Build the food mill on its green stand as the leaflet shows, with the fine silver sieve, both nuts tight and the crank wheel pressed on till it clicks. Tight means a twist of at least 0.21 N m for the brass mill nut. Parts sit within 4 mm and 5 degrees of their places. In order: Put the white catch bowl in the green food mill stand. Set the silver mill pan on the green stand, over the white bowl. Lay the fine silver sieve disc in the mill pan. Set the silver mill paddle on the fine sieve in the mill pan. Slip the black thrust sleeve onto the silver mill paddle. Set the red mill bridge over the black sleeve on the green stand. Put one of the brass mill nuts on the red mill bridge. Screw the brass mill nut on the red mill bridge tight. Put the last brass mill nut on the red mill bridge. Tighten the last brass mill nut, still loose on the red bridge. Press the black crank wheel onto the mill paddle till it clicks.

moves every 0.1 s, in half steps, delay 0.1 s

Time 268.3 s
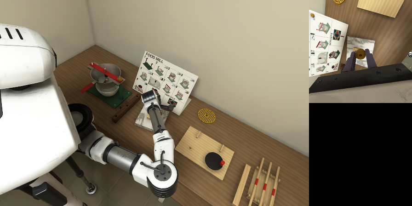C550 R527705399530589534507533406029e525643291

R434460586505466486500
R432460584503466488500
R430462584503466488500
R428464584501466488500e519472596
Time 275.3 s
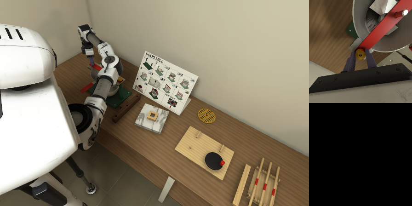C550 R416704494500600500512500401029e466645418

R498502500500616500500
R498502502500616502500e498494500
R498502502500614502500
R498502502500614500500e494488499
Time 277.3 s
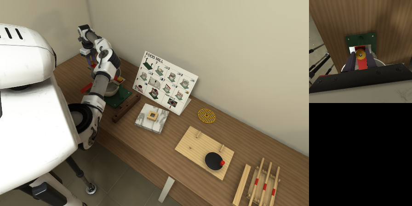C550 R416705494500600500551500586030e463636417

hold
hold
R500500500500492500500
R500500500500456500500
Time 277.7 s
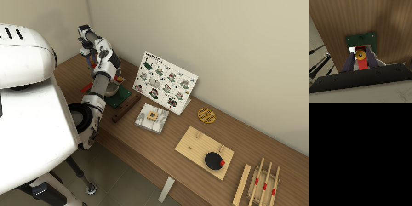C550 R416705494500600500550500587035e463636417

R500500500500416500500e502506500
R500500500500394500500
R500500500500390500500e502508502
R500500500500390500500
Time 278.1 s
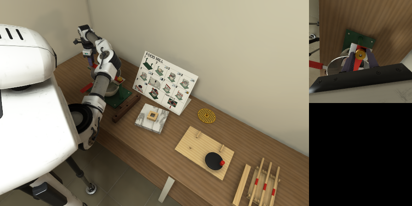C550 R416705494500600500495500600035e463638417

R500500502500390500500
R500502500500390500500e504512500
R502502500500390500500
R500498500500390500500e502508500
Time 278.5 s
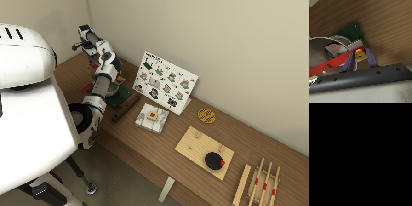C550 R416705494500600500420500560035e464641418

R500500500500390500500
R500500500500388500500e504508498
R502502500500388500500
R500498500500390500500e500502500
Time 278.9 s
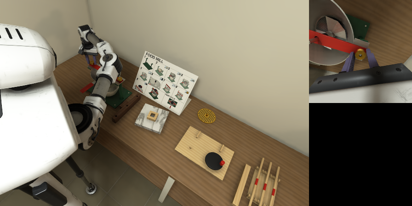C550 R416705494500600500400500495035e465643418

R500500500500390500500
R500500500502390500500
R500502500500390500500e502508500
R500502500500390500500
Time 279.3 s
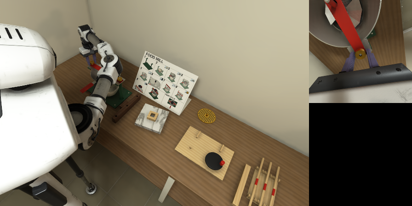C550 R416705494500600500440500420035e466645418

R498498500500390500500e500500498
R500500500500390500500
R500500500502388500500
R500500500502388500500e506510501
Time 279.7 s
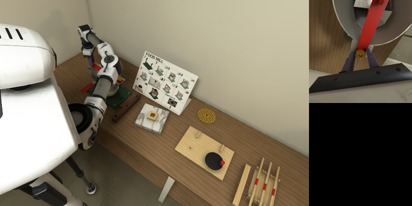C550 R416705494500600500504500400035e465645419

R500500500500390500500
R500500500500390500500e498502502
R500502500500396500500
R500498500502432500500
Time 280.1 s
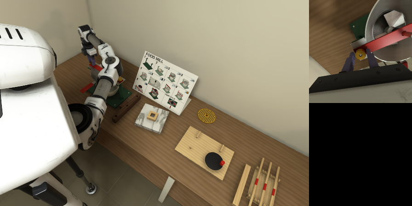C550 R416705494500600500579500439035e466647419

R500500500
hold
R500500500500500500465
R500500500
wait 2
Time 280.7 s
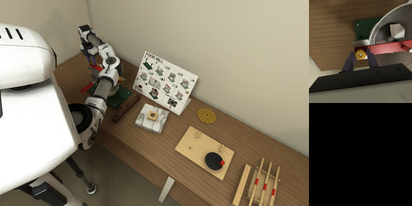C550 R416705494500600500586500449035e466648419

hold
hold
R500500500500508500500
R500500500500544500500e498492500
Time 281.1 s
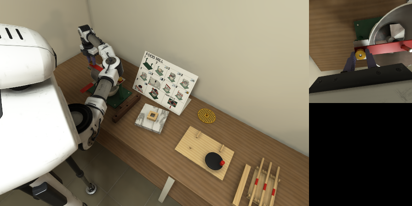C550 R416705494500600500586500449029e466648419

R500500500498584500500
R500500500498606500500
R500500500500610500500e498494502
R500500500500610500500
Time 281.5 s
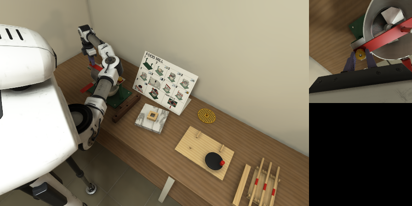C550 R416705494500600500552500415029e466647419

R500500500498610500500e496492500
R500500500498612500500
R500500502498612500500e494488497
R500500502498610500500
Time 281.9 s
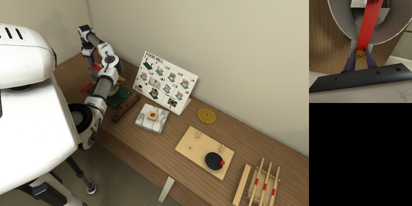C550 R416705494500600500477500403029e466645418

R500500502500610500500
R500500502500610500500e496490500
R500500502500612500500
R500502502500612500500
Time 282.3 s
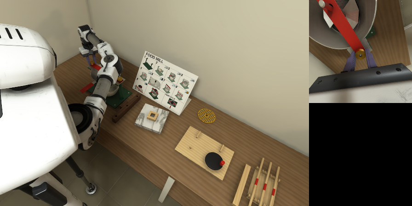C550 R416705494500600500415500448029e465644418

R500502502500610502500e498492500
R500502502500610502500
R500502502500612500500e496488498
R500502502500612500500
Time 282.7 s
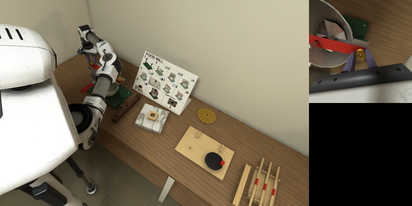C550 R416705494500600500406500533029e465641418

R500502502500610502500e498488498
R500502502500610500500
R500502502500610500500
R500502502500612500500e496488498
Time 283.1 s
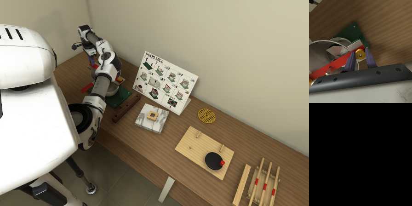C550 R416705494500600500456500590029e464640418

R500502502500612500500
R500502502500610500500
R500502500500602500500e496488498
R500502500500568500500
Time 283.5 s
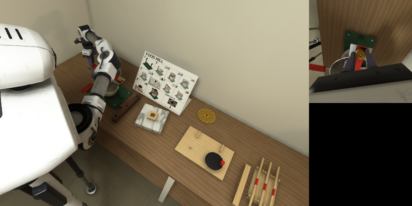C550 R416705494500600500532500595029e463637417

hold
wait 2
R500502500500500500514
R500502500500500500506
hold
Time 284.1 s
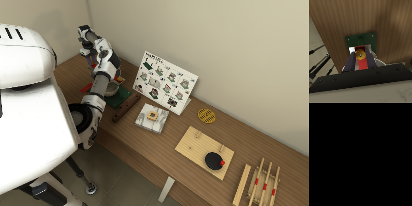C550 R416705494500600500551500586029e463636417

hold
hold
hold
hold
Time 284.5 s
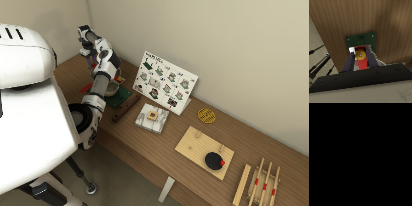C550 R416705494500600500551500586035e463637417

hold
R500498502500476500500
R500498500500434500500
R500500500500404500500e504510502
R500502500500392500500
